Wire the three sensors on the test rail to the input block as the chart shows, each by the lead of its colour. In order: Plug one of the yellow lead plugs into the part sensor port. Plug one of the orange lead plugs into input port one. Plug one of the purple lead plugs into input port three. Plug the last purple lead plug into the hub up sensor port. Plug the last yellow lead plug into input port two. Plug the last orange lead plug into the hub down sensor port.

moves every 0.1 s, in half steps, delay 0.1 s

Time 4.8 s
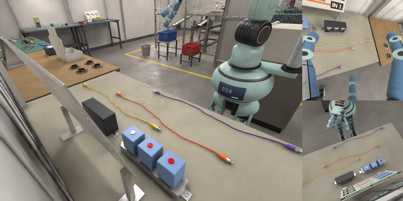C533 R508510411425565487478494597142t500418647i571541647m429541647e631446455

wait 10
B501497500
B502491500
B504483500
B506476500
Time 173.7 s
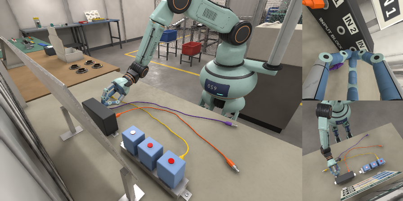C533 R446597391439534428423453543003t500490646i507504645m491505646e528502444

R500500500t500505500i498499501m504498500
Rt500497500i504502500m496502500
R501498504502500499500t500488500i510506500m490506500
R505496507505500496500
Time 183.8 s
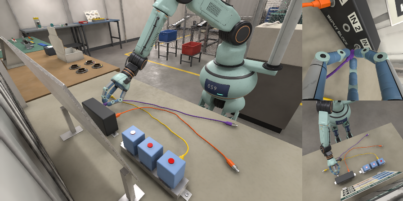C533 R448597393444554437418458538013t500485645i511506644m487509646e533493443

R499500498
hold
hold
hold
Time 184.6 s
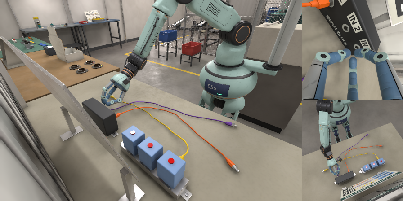C533 R447597392444554437418458538010t500487645i511506644m488507645e533493443

Rt500503501
Rt500504501i499499502
Rt500505500i497498501m503498501
Rt500505500i496498500m504498500
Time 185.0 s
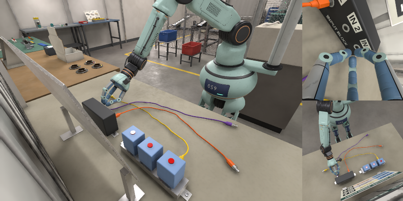C533 R447597392444554437418458538006t500491647i510506647m490505647e533493443

Rt500505500i495497500m504498500
R500500500496500501500i495497500m505497500
R501502502490500508500t500503498i496498498m504498498
R501502502490500508500t500506497i494496496m507496496
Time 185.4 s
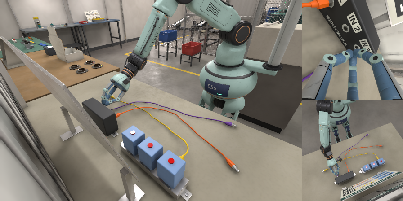C533 R448597392443550435419457539000t500493648i507504648m493504648e532494443

Ri494496496
Rm506496497
R500500500
R503498503t500501499i498499498m502498498
R505496507502500499500t500492499i505503499m494503499
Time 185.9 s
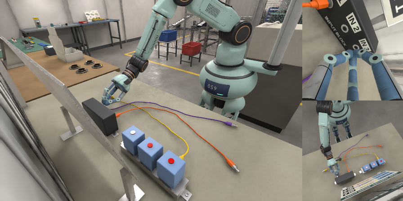C533 R447597392442548434419457540000t500494647i507504647m494504647e532495443

R510492509503500497500t500487499i510506499m489505499
R514490514505500496500t500488500i510506500m490506500
R516488519505500496500
R519488521507500495500
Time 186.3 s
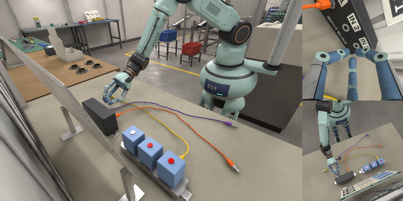C533 R450595395443551436418457539021t500481647i516509646m484509646e534491445

R516488519507500495500t500499500
R515490516505500496500m499500500
R511492511503500497500
R507496508
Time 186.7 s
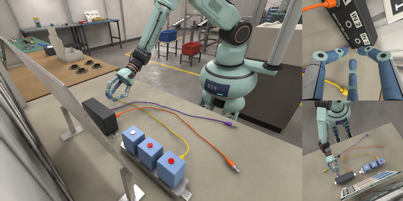C533 R454593399444555438417458537025t500480647i518510647m482510647e537486446

R503498503
hold
hold
R501502497502506499500
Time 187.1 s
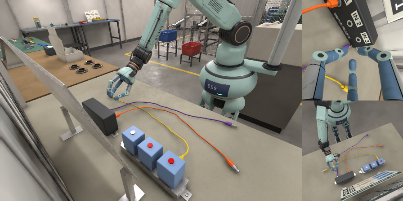C533 R454593400445555438417458537025t500480647i518510647m482510647e537486447

R503508497502512499500
R506514493500522500500
R508522493500530500500
R507522491500534500500
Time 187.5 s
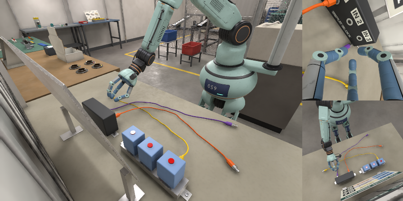C533 R455596399436556447423459549025t500480647i518511647m482510647e538486442

R508522493500534500500
R508518493500526500500
R505512496502518499500
R502506499
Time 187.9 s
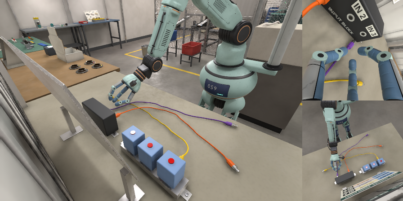C533 R456600398427557461434459563025t500480647i518511647m482510647e540487436

hold
hold
hold
R494502496
R486506492
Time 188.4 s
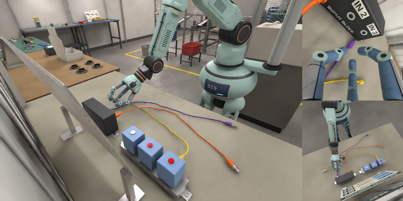C533 R456600398427557462435458563025t500480647i518511647m482510647e540487435

R479512489498502501500
R471516486
R470520484
R473522487
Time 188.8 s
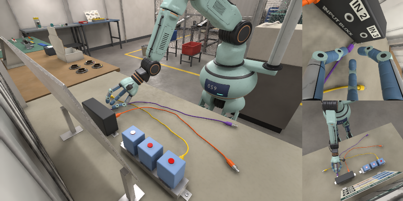C533 R451603395427556462435459564025t500480647i518511647m482510647e537493433

R479520491
R487518494
R494514496
R497512499t500504500i496497500m504497500
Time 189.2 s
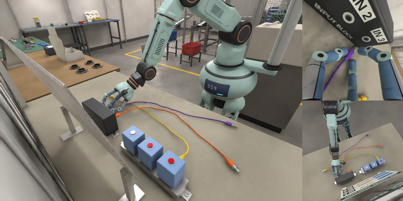C533 R447606393426556462435459564024t500482646i518511647m483511646e535497432

R497512499
R498512501t500502501i496497500
Rt500498501i498499499m500497499
R498512501t500501499i495497497m504494497
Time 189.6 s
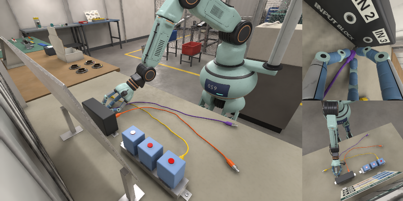C533 R447607393426555461435459564015t500486645i514508647m487511646e535497432

hold
Rt500502499i495497497m505493497
Rt500502500i497499499
hold
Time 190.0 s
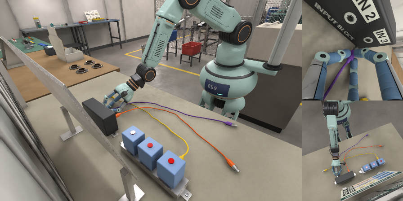C533 R447607392426555461435459564010t500487644i509505643m488511646e535498432

hold
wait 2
R499506503t500501500m502496499
R499504503500500500500t500500499m501500500
R500504504498494505500t500498500i502501500m498501500
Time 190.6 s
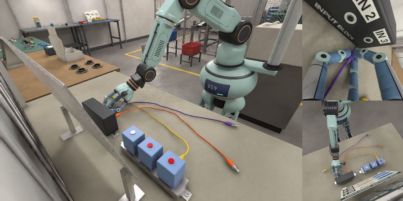C533 R447607392426555461435459564011t500487644i508505644m488512646e535498432

R498504505495488510500t500497500i503502500
R498502505492486514500
R500502504492486514500t500496502i505503503m497497500
R501504502495492508500t500500501i500500501m502494499
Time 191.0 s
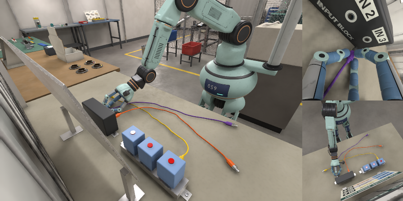C533 R446607393426546452434456560015t500484645i512507644m487512646e532501435

R500506500t500502500i496498499m504493498
R502508499t500503499i495497498
R502508499
R500508500t500502499
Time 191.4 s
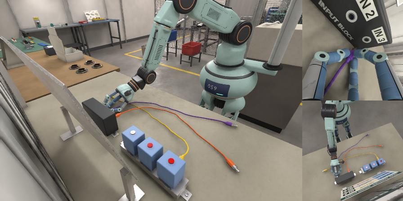C533 R446607393425545451434456560010t500485645i508505643m490510645e531502435

hold
hold
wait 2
R500504500t500501500m501497499
R500502500503498497500t500501500m499500500
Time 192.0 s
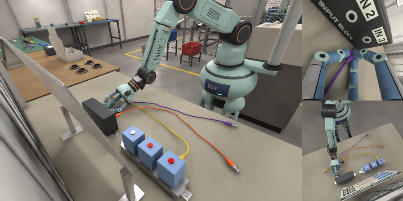C533 R446607393425545451434456560010t500485645i508505643m490510645e531502435

R501498502510498487500t500498500i502501500m498501500
R501494504515498477500t500497502i505503503m496497501
R501496504511498483500t500500501i501500501m502494499
R501502502t500501500
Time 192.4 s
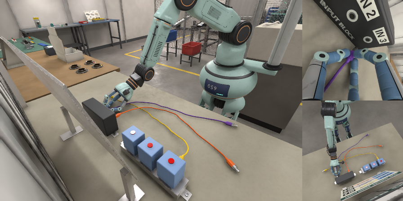C533 R447606394431556453428459556015t500483646i511506645m487510646e533497436

Rm503497499
R500506500
R500506500502500499500t500501500
Rt500502500i498499500m503496499
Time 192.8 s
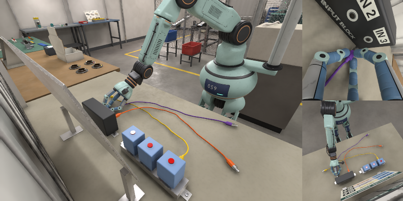C533 R447607394432557453428459556012t500485645i509505645m488509646e533497436

Ri498499499m504495498
Rt500502499i497498499m505494497
Rt500503499
hold
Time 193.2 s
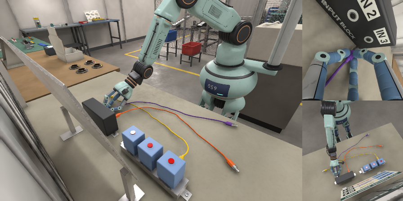C533 R447607394432557454428459555009t500486645i507504644m489509646e533497436

hold
R500502500t500501500m502497499
Rt500499500i501500500m500499500
R500500500t500498500i502501500m498501500
R500498500t500496500i504502500m497502500
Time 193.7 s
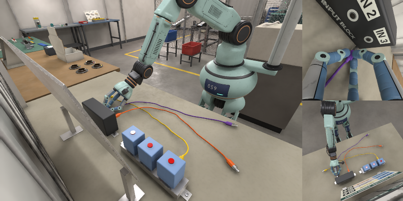C533 R447607394432557454428459555011t500485645i508504644m487511646e533497436

R500496500
R501494502
R506490504498502501500i504502501m499500500
R514486509i505503502m498499500
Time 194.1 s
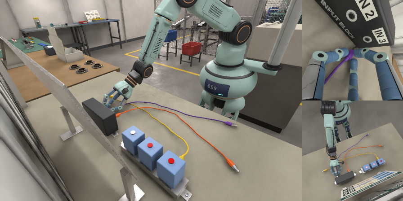C533 R448605394432557454428459556018t500482645i512506644m485511646e534496436

R520482514499502503500t500499501i505504502m498499500
R524480517t500498501i504503502m498499500
R524482518i503502501
R524486518
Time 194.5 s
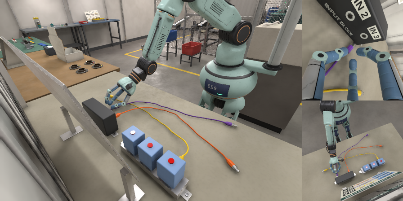C533 R453601398431556454429458557023t500480646i516510646m483510646e537490438

R518492514
R510494509m499500500
R504498505i501500500
hold
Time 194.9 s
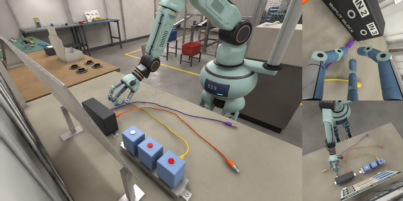C533 R455600400431556454429458557025t500480646i517510646m483510646e538488439

hold
hold
R496502495500504500500
R490506491500506500500
R483512483500508500500
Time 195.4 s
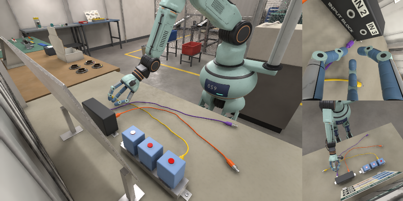C533 R454601399430556456430458558025t500480646i518510646m482510646e538489438

R477516479500512500500
R478520476500512500500
R479522480500510500500
R484520487500506500500
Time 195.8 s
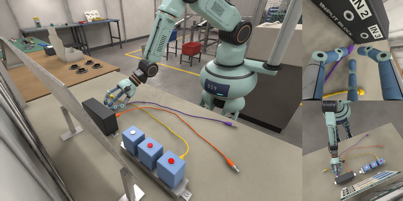C533 R449605394426556462435459564025t500480646i518510646m482510646e536494434

R489518494500504500500
R495514498
R497512499t500503500i496498500m503498500
R498514501t500503501
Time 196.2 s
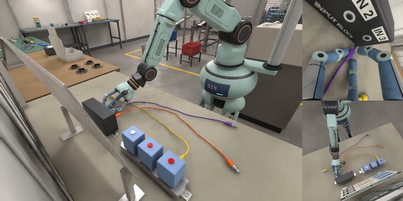C533 R447607393426556463436459565019t500484645i516509647m485511646e535497432

Ri496498500m502497501
Rt500497501i499500499m498498500
R498512501t500499500i496498498m502495498
Rt500500499i495497497m504494497
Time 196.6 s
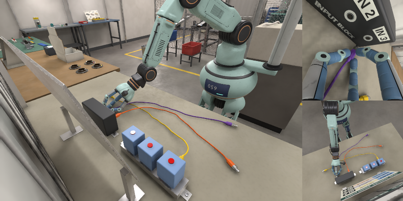C533 R447607393426555463436459565014t500487644i513507645m487511645e535497432

Rt500501500i495497498
hold
hold
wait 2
R499508503
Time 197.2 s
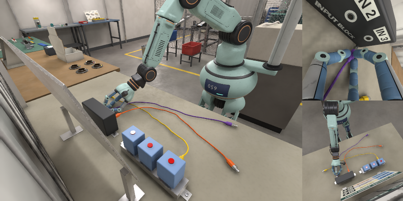C533 R447607393426555462436459565010t500487644i509505644m488511645e535497432

R499506503
R499502503
R501498502
R501492502
R500488500m503495499
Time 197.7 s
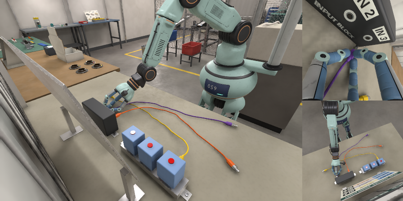C533 R447606393426556463436459565011t500485645i509505644m487509645e535496432

R500484500t500501500i502501501m500497500
R500482500
R500480500m501497499
R500480500t500503499m502498499
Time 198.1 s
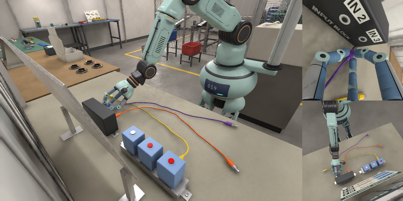C533 R447603393426556463436459565013t500484646i510506644m486508646e537494433

R500482500
R500486500
hold
hold
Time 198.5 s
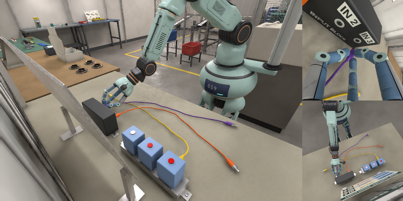C533 R447600393426556463436459565013t500485646i510506644m486509646e538491433

hold
R501496504500494500500
R505494509500488500500
R510490515499480503500
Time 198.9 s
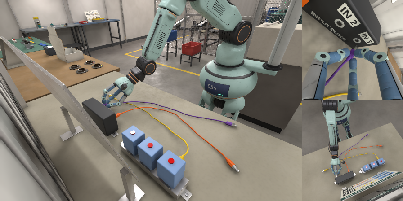C533 R448599394427556460434458562013t500485646i510506644m486509646e538491435

R516488519499472503500
R517486521498466501500
R516488519498466501500
R511492513498470501500
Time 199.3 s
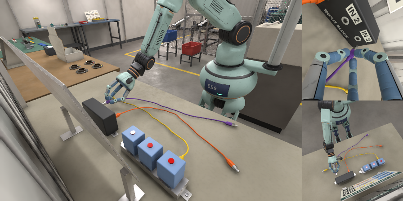C533 R452596398439554442421458544013t500485646i510506644m486509646e536488443

R503498503500478500500
R493506494500486500500
R489508489m503498499
R490508491
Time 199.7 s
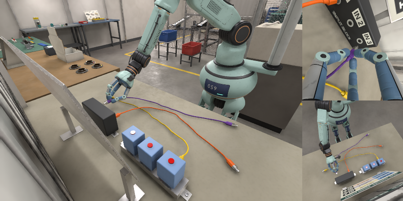C533 R451597397444554437417458537013t500485646i510506644m487509646e534490445

R493504494500498500500
R497502497
hold
hold
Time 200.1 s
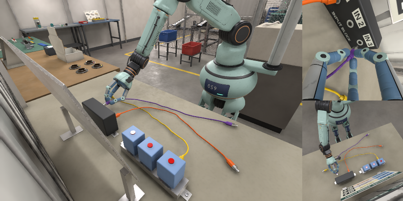C533 R450597396445554437417458537013t500485646i510506644m487509646e533492445

hold
R497500497500502500500
R495500493
R494500490500504500500
R490500487
R491500488500502500500
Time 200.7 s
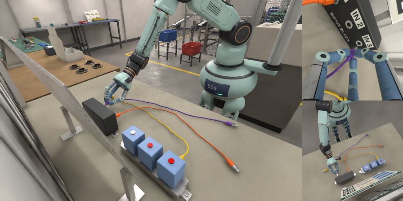C533 R449597395443554438418458538013t500485646i510506644m487509646e533492443

R492500490
R493500494
R496500495
R497500499
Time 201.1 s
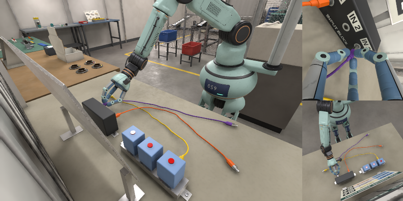C533 R447597393443554438418458539013t500485646i510506644m487509646e533493443

hold
Ri499500500m502497499
hold
Rt500502501i499500502m502498501
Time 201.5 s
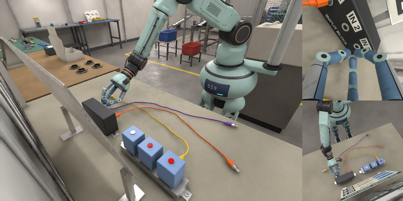C533 R447597393443554438418458539009t500487645i510506644m489507645e533493443

hold
Rt500502501i499499501m502499501
Rt500503501i497498501m503498501
Rt500504500i496497500m504498500
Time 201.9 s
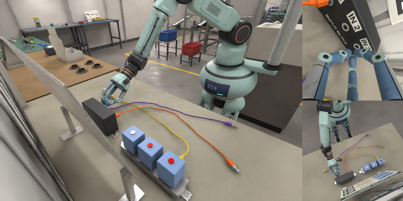C533 R447597393443554438418458539005t500489646i509506646m491505646e533493443

Rt500498500i503501500m498501500
R503498501t500488500i510506500m490506500
R506496504i510506500
R508494510
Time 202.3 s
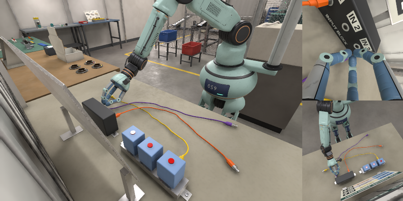C533 R448597393443554438418458539014t500484647i513507647m488507647e533492443

R512492515501500497500t500498500
R517488517
R521486520
R521488520502500499500
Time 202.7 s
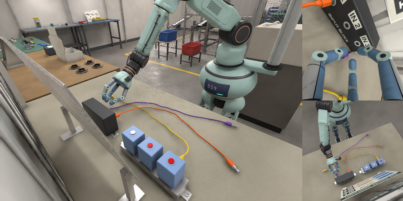C533 R451595397443555438418459539025t500480647i518510647m483510647e535489445

R515488518
R511492513
R507496508501500497500
R503496503
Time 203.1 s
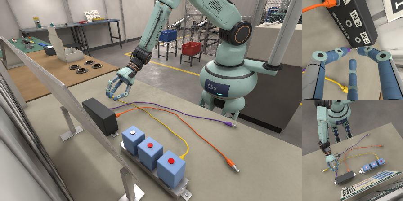C533 R454593400444556439417459538025t500480647i518510647m482510647e537485446

hold
R500500500
hold
hold
R500504500500506500500
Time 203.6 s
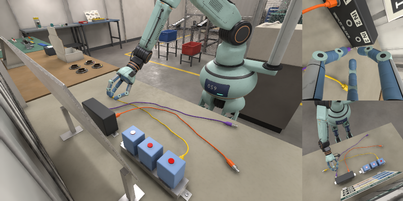C533 R454593400444556439417459538025t500480647i518510647m482510647e537485446

R501508497500514500500
R502514495501524502500
R504520494501534502500
R504524494500542500500
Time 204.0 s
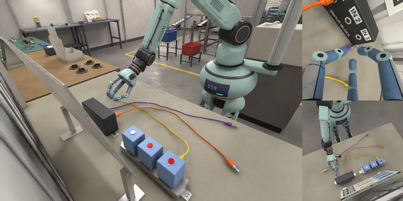C533 R454596399432556452427459555025t500480647i518510647m482510647e539485441

R504524494500542500500
R504520494501534502500
R505514496501524502500
R501508497500514500500
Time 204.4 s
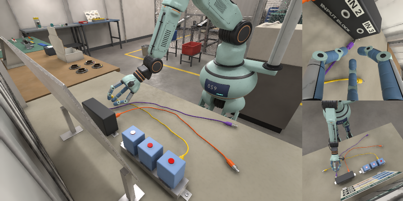C533 R455600399424555467440458568025t500480647i518510647m482510647e540488434

hold
R500500500
hold
hold
R495504498
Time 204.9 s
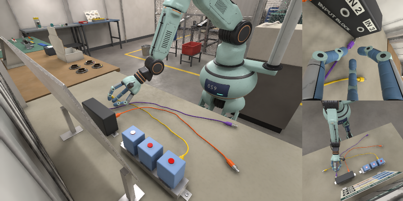C533 R455600399423556469442459570025t500480647i518510647m482510647e541488433

R490506495
R479510491500502500500
R470514488
R469518486
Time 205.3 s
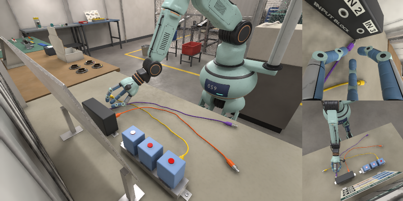C533 R450602397423556469442458570025t500480647i518510647m482510647e539491432

R472520487
R479520491
R485518495
R492516497
